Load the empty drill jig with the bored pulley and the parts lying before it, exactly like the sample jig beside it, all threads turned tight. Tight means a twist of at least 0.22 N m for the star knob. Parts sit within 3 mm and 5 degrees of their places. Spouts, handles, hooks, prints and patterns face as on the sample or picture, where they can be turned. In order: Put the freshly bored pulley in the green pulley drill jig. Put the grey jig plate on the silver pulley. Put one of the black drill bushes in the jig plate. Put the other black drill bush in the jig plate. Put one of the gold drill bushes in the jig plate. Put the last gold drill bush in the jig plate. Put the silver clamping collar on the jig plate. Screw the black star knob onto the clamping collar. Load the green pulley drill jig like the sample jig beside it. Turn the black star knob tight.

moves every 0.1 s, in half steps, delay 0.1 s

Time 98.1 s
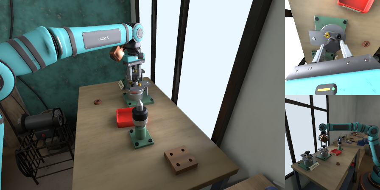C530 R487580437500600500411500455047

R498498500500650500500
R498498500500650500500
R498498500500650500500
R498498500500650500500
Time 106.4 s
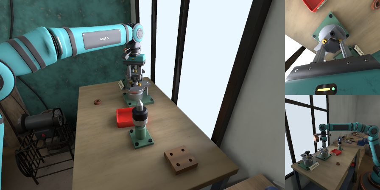C530 R487580437500600500409500541047

R498496498500650500500
R498496498500650500500
R498496498500650500500
R498496498500650500500
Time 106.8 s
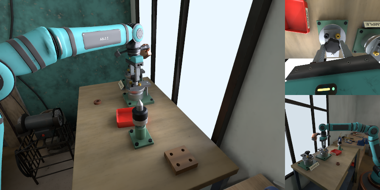C530 R487580437500600500465500594047

R498496498500650500500
R498496498500650500500
R498496498500650500500
R498496498500652500500
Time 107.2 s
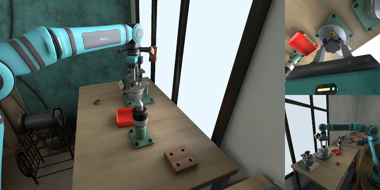C530 R487580437500600500542500591047

R498496498500652500500
R498496498500650500500
R498496498500650500500
R498496498500646500500
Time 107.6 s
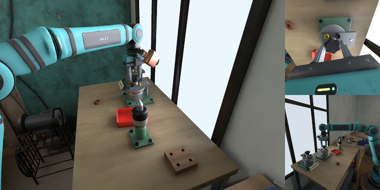C530 R487580437500600500594500534047

R498496498500632500500
R498496498500612500500
R498496498500576500500
hold
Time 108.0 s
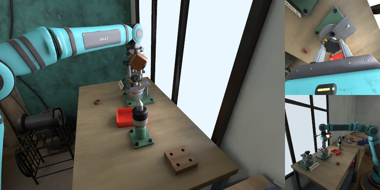C530 R487580437500600500594500466047

hold
hold
hold
hold
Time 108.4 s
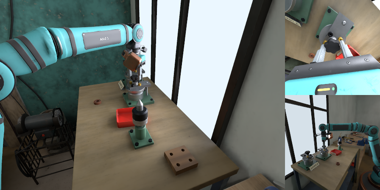C530 R487580437500600500589500455047

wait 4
R498494498
hold
hold
R498494498500500500513
hold
hold
hold
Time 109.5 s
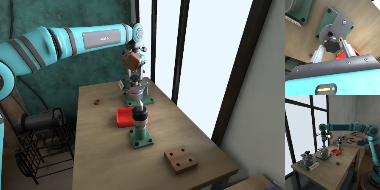C530 R487580437500600500589500455060

R498498498500486500500
R498498498500462500500
R498498498500426500500
R498498498500394500500
